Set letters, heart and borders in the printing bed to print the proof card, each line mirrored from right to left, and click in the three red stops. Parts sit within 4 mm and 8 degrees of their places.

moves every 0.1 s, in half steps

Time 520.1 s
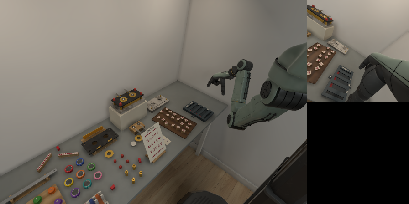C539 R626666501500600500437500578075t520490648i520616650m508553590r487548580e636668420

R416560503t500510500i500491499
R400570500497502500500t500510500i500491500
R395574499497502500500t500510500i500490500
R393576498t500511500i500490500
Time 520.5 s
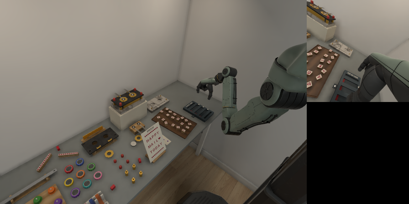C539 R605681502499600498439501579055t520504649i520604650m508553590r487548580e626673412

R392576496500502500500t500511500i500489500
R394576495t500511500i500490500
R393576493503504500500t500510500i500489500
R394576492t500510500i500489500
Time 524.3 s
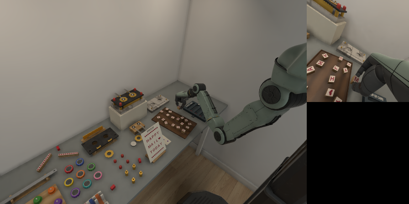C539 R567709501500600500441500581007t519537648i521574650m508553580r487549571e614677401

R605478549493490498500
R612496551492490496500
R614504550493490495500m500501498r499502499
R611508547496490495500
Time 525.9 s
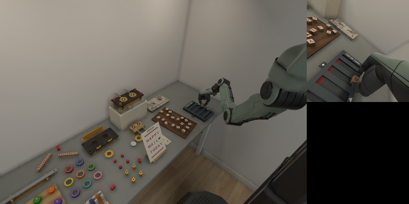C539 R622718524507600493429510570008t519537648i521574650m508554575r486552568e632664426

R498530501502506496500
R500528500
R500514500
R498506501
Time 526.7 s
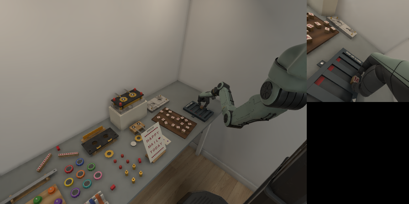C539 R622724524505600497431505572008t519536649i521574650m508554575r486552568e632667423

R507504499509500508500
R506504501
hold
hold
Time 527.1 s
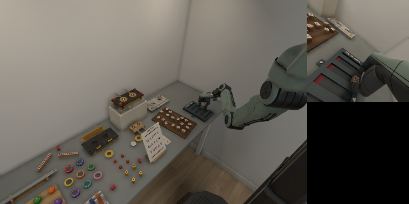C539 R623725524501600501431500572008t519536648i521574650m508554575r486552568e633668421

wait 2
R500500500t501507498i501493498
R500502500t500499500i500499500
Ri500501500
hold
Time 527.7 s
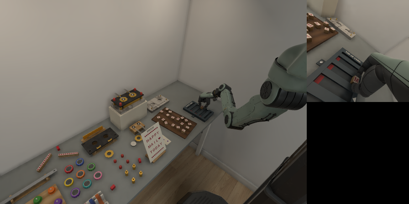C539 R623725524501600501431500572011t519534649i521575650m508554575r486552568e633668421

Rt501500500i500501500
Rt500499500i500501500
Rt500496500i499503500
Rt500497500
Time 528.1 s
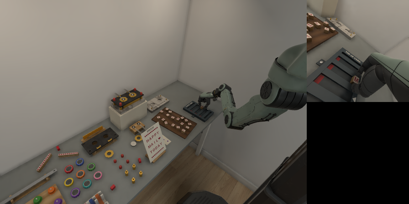C539 R623725524501600501431500572013t519533649i521577650m508554575r486552568e633668421

Rt500499500i500503500m500499503r500499503
Rm500499505r501498507
R500496500m500499509r501497508
R500476500m500501506r500499506
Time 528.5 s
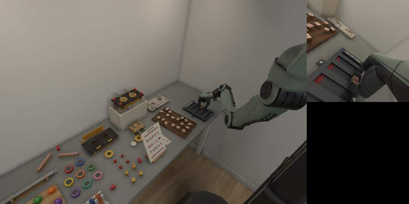C539 R623725524501600501431500572015t519532649i521580650m508552581r487549575e633668421

R496452495500498500500m500500504r500499504
R481430482500486500500m500500503r500500503
R461422464500474500500
R441444445498460501500m500500503r500500501
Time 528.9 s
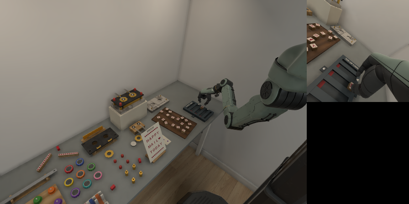C539 R619711521501600502424500565015t519532649i521580650m508552586r487549579e633668420

R424476430497448500500m500500503
R418498422497442500500
R418506422496442501500
R418512422496442501500
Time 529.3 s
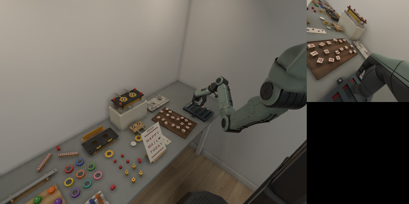C539 R602708505501600502404501530015t519532649i521580650m508552589r487548579e628670416

R419514421496442501500
R423514423497444502500
R428516429498450501500
R444516445498460501500
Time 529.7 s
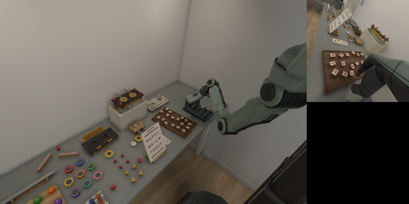C539 R586711489501600501401501489015t519532649i521580650m508552589r487548580e621672413

R462512461497472502500
R481508479497486502500
hold
hold
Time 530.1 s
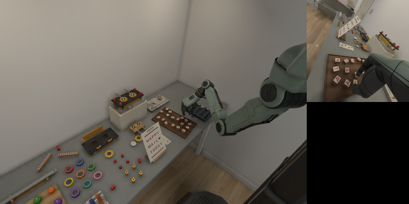C539 R580713483500600500403500476015t519532649i521580650m508552589r487548580e619673412

R500500500500500500500
hold
hold
R501528494t500502500i500497500
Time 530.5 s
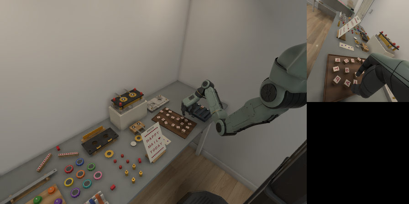C539 R580713483500600500403500476015t519532649i521580650m508552589r487548579e619673412

R501556489t501506499i501493499m500500499r500500499
R503560488t500502500i500498500m499500501r500500501
R502550493i499502500
R500534497500500500500i499503500m500500501r500500501
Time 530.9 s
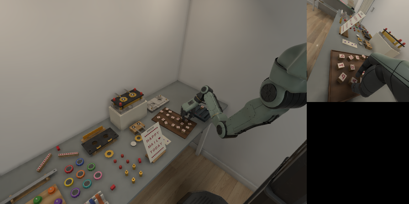C539 R581725481500600500403500476011t520535648i521577650m508552590r487548580e620674409

R500520500t500499500
R500508500
hold
hold
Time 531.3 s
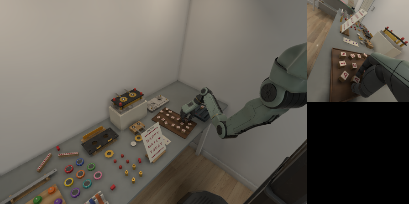C539 R581727481500600500403500476012t519534649i520578650m508552590r487548580e620674409

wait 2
R500502500t500503500i500497500
Rt500505500i500496500
Ri501496500
Rt500504500i501495500
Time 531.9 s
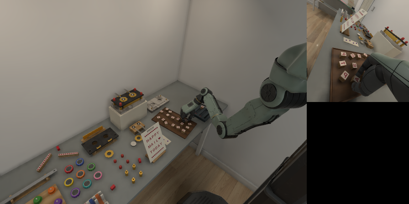C539 R581728481500600500403500476007t520537649i521575650m508552590r487548580e620674409

Rt500501500i500498500r500500499
Rt501506498i501494498m500500498r500500498
Rt501512496i501489496m500499496r500500496
R502496499t501513496i502488496
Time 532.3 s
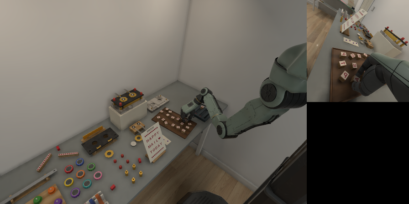C539 R581727481500600500403500476004t520539648i521573650m508552587r487549577e620674409

R502474499500498500500t501513496i502487496m500500496r500500496
R500448500500500500500m500500496r500500497
R503422508499514498500m500500496r500500497
R511410514498530497500m500500496r500501497
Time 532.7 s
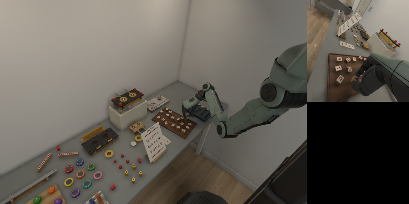C539 R581717482500600500402500480004t519539648i521573650m508552583r487549574e620674409

R519432523496544495500
R522464531496554495500m500500496r500501497
R523484533495558494500
R525494531495560494500m500501497r500501497
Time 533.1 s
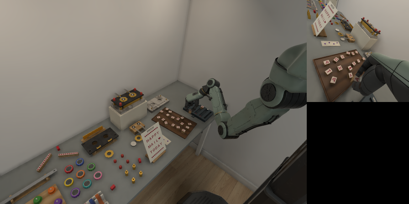C539 R587706488504600495403505523004t519539648i521573650m508552578r487550570e622674408

R525498531496558495500
R525500531496558495500
R526502530496558495500m500501499r500501499
R526502530498558497500
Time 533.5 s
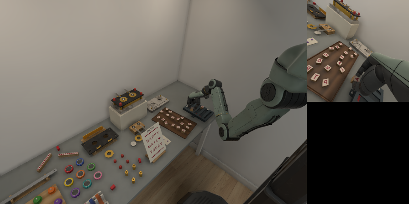C539 R592706495503599490423509563005t519539648i521573650m508554576r487551568e622676405

R526502530499558496500
R526502530499558496500
R528502529500558497500
R527502527502558499500
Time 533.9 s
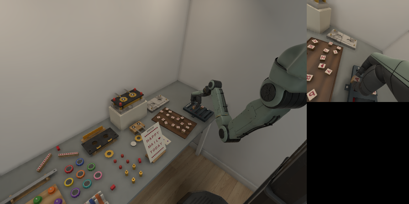C539 R598707502500599488458511590005t519539648i521573650m508554576r487551567e622676403

R528504526502560499500
R528504526503560498500
R527504524503558498500
R529504523504558499500
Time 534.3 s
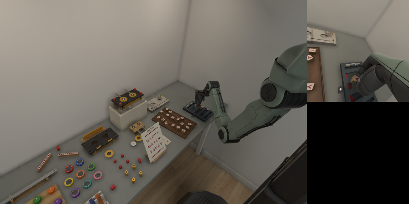C539 R604707507495599490502510599005t519539648i521573650m508554576r487551567e621677402

R527506522507558499500
R529506520507558499500
R529508518507558499500
R528510519509558498500
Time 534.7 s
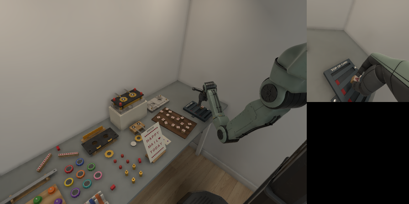C539 R611709512492600499545505589005t519539648i521573650m508554576r487551567e620676403

R527518517510554500500
R522526515510548500500
R515538509507532499500
R505544503
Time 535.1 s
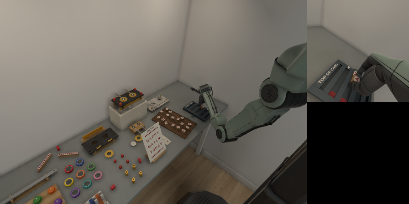C539 R615716515492599507569500572005t519539648i521573650m508554576r487551567e618676404

R502532499
R499510498500500500500
hold
R500500500t503512497
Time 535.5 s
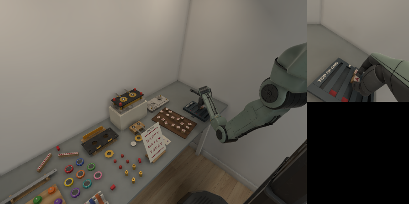C539 R615718515492599507569500572005t519539648i521573650m508554576r487551567e618676403

hold
hold
hold
R500516500500506497500
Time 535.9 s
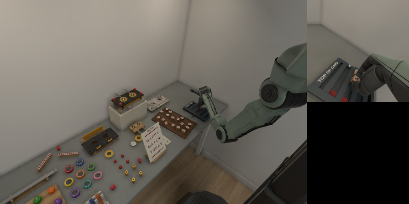C539 R615719515492599507570500572005t521539648i521573650m508554576r487551567e618676403

R500530500500510497500
R500526500
R500512500
R503504498499500498500
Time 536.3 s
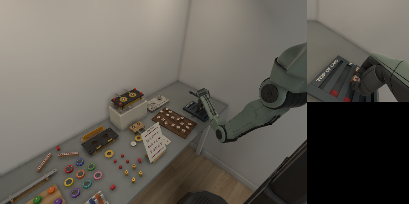C539 R615723515494600508572499569005t521539648i521573650m508554576r487551567e617676403

R503502495
R500504500496500495500
R497504502491500492500
R495504504490500490500t501513496
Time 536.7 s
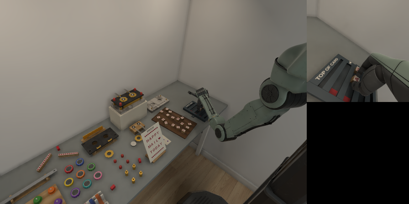C539 R616724515497600504572499569005t521539648i521573650m508554576r487551567e617675405

R495506504491500492500
R497502502495500494500
hold
hold
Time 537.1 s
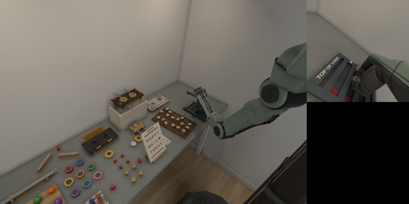C539 R615725515502600500572499569005t520539648i521573650m508554576r487551567e615674408

hold
hold
R500502500t501506498i501494498
Rt501500500i500499500
R500502500t500499500i500501500
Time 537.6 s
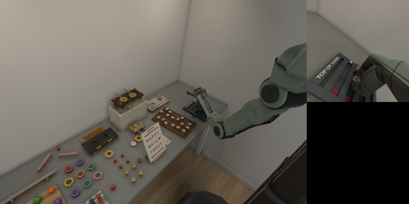C539 R615725515502600500572499569006t520539648i521573650m508554576r487551567e615674408

hold
Rt500499500i500501500
Ri500501500
Rt500498500i500503500
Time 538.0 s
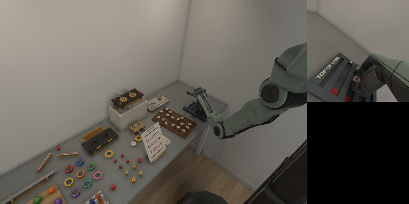C539 R615725515502600500572499569009t520537648i521575650m508554576r487551567e615674408

Ri500502500
Rt500498500m500500502r500499503
Rm500499508r500498507
R500496500i499501500m500497506r500497508
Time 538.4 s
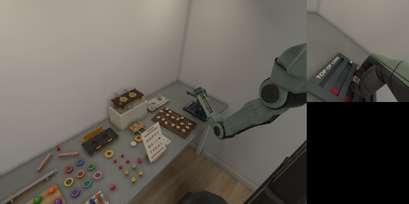C539 R615725515502600500572499569011t520535648i521577650m508553579r487550571e615674408

R500474500m500499507r500499507
R494448499t499499500m499501505r500499505
R472424500m499501505r500500503
R443414496500500500500r500500502
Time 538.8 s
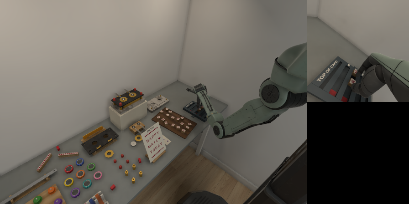C539 R614717515502600500572499569012t520534648i520578650m508552586r487548578e614673409

R408438497m500500503
R382472497499502498500
R369494497
R368504495497500500500
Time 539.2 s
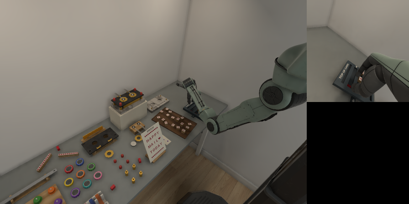C539 R593706515502600501573498568012t519534648i520579650m508552589r487549580e603669414

R371510492
R371512492
R377514490500498503500
R384516490501498504500
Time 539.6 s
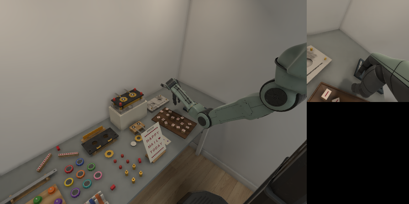C539 R561709513503600499573498569012t519534648i520579650m508552590r487549580e589662419

R410516493501498504500
R439514495501498504500
R472508497
R493502498
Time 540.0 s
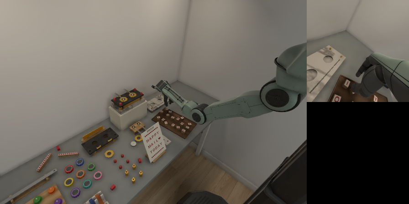C539 R546712511501600500572499569012t519534648i520579650m508552590r487549580e581657421

hold
hold
hold
R497528505t500498500i500502500
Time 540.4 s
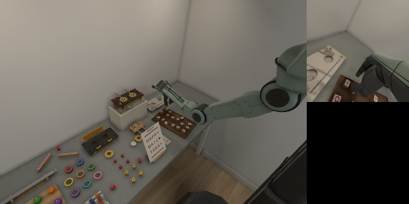C539 R546712511500600500572500570012t519534648i520579650m508552590r487549580e582657420

R493556511
R493562508i500501500
R497550505
R498534501
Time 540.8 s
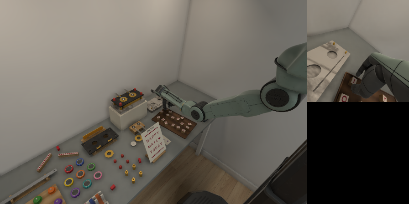C539 R545724513501600500572500570015t519532648i521580650m508552590r487549580e580654423

R500518500
R500508500
hold
hold
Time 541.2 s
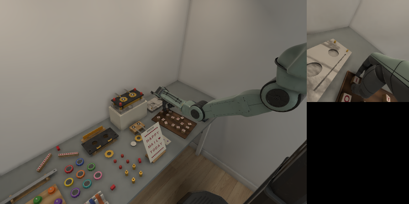C539 R545727513500600500572500570015t519532648i521580650m508552590r487549580e579653423

hold
hold
R500502500t500503500i500497500
R500504500501498502500t500504500i500495500
Rt500504500i500495500
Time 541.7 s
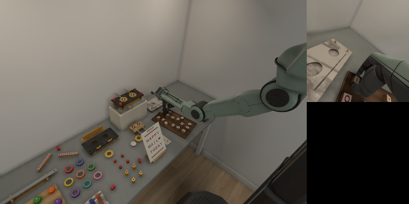C539 R545727513500600500571500570010t519535648i521577650m508552590r487549580e580654423

Rt500504500i500495500
R498498501t500501500i500497499
Rt501506498i501493497m500500498r500500498
Rt501512497i502488496m500499496r500500496
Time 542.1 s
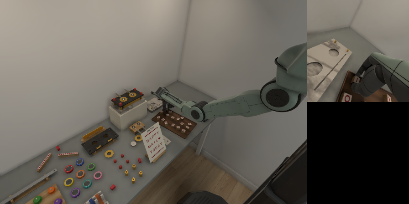C539 R545727513500600501571500570009t519535648i521574649m508553589r487549578e580654423

R500496500t502514496i502488496
R500472500m500500496r500500496
R503446500i502488497m500500496r500500497
R510426503497494500500m500500496r500500497
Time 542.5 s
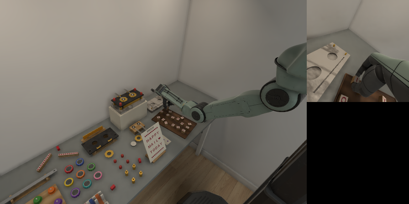C539 R545719513499600501571500571007t519537648i521574650m508552583r487549573e581655422

R518416503496488498500m500500496r500501497
R534426504493476498500
R551452506489464499500m500500496r500501497
R563478506484456500500
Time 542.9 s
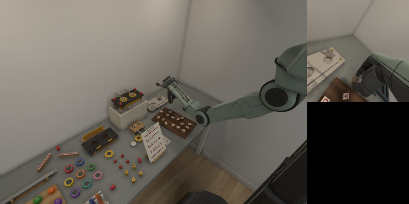C539 R554705514501600494554504584007t519537648i521574650m508552579r487550570e587660420

R567494508486452501500m500501497r500501497
R569502506488450502500
R572504504490450500500
R572504501491450502500
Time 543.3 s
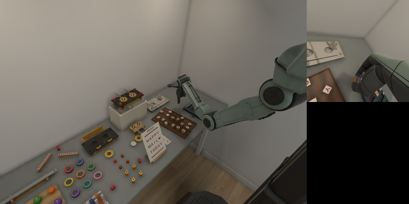C539 R569706515504599486519513597008t519537648i521574650m508553576r487551568e600666418

R572504501492450503500
R571506500495448504500
R573506498495448504500
R574506497497450505500
